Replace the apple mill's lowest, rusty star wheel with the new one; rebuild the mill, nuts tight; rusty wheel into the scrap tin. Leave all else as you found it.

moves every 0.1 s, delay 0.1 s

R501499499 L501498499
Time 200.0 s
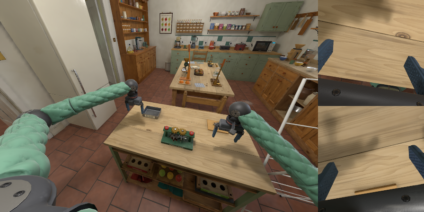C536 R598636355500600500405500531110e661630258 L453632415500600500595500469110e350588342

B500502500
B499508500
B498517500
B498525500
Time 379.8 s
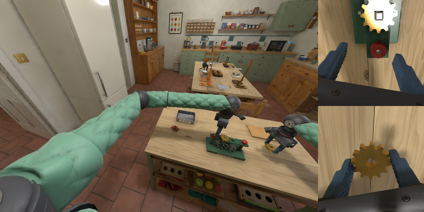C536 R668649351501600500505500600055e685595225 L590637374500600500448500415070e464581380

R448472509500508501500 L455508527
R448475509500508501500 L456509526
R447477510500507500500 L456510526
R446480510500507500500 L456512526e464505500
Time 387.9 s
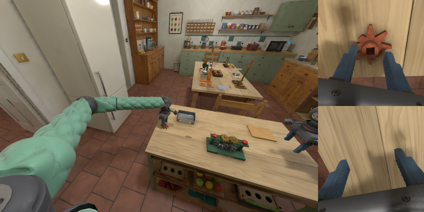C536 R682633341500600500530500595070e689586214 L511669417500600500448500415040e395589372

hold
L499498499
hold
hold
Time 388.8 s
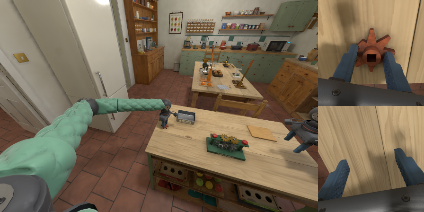C536 R682633341500600500530500595070e689586214 L511671417500600500448500415040e395589372

hold
L498499500500500500460
hold
hold
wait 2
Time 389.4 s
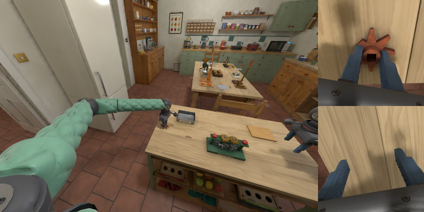C536 R682633341500600500530500595070e689586214 L511671417500600500448500415025e395589372

L499498499
L501491500
L505478502
L515467507
L528464512
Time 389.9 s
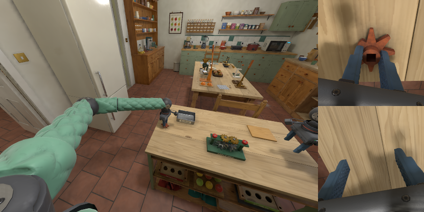C536 R682633341500600500530500595070e689586214 L513665418500600500448500415025e397587373

L539469517
L547475521e554492516
L548484522e558495514
L549488524e561498511
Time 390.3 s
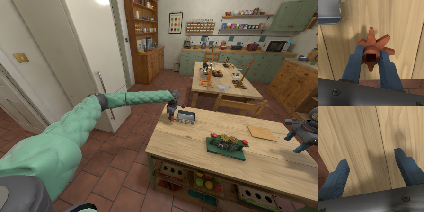C536 R682633341500600500530500595070e688586214 L530654426500600499448499415025e416583379

L548493523e564501508
L550495523e568502505
L545500520e563504501
L535505515e553507498
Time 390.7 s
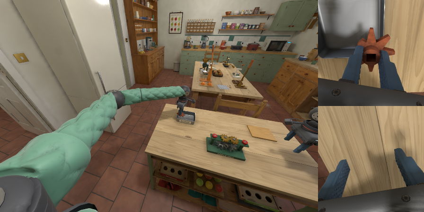C536 R682633341500600500530500595070e688586214 L554652437499600499448499415025e440582381

L521505510e540506498
L508502504
hold
hold
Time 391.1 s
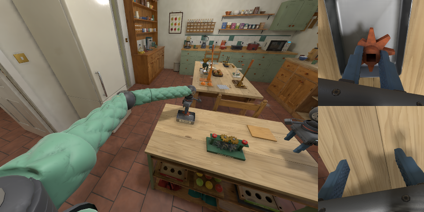C536 R681633341500600500530500595070e688586213 L559654440500600500448500415025e447583381

hold
hold
L499505499
L499514499
